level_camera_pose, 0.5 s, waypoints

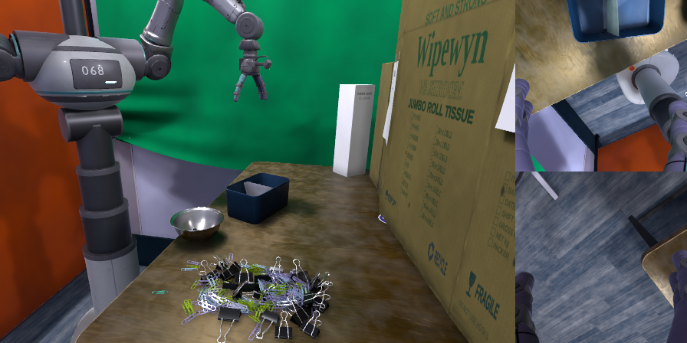R -452 39 386, 0 100 0, 73 0 68, 83, tips 0 -50 96, 8 49 97, -8 49 97. L -19 57 855, 0 100 0, -73 0 -68, 83, tips 0 50 96, 8 -49 97, -8 -49 97. Camera 361, 0 30 95, 100 -1 0
R387510346500600500573500568083t500500500i500500500m500500500 L495514464500600500427500432083t500500500i500500500m500500500

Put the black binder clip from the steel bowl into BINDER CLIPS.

L493516460500600500420500440070t500489500i500511500m500511500
